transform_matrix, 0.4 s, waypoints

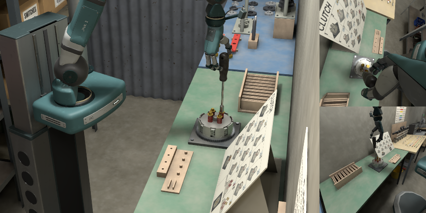R 456 329 301, 14 58 -80, -19 -78 -60, 53, tips 14 13 124, 24 81 125, 6 81 125. Base. Camera 1182 -1097 1041, -50 71 -50, 83 56 -2
matrix: 0.973 -0.188 0.136 0.456 -0.232 -0.779 0.582 0.329 -0.004 -0.598 -0.802 0.301; gripper: 0.053; thumb: 0.014 0.013 0.124; index: 0.024 0.081 0.125; middle: 0.006 0.081 0.125
base: 0.000 0.000 0.000

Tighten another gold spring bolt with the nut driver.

matrix: 0.774 0.505 -0.382 0.458 0.633 -0.616 0.469 0.330 0.001 -0.605 -0.797 0.301; gripper: 0.055; thumb: 0.015 0.012 0.125; index: 0.023 0.082 0.125; middle: 0.006 0.082 0.125
